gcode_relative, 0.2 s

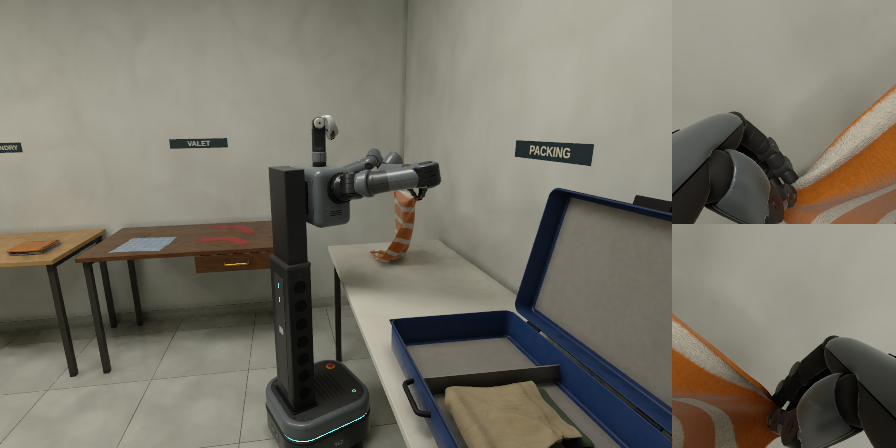R 502 -133 393, 16 -6 -99, 94 -28 17, 0, tips 20 42 121, 25 61 126, 6 58 125, -13 51 121. L 601 138 389, 15 -4 -99, -91 40 -15, 0, tips 18 -45 120, 25 -59 125, 6 -60 126, -13 -52 121. Base. Camera -735 -1499 723, 48 84 -25, 86 -50 -2

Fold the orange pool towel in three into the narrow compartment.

T1 G91 G1 X-0.2 Y-0.1 Z19.7 A0.0 B0.0 C0.0 S0.0
T2 G91 G1 X0.1 Y0.0 Z18.8
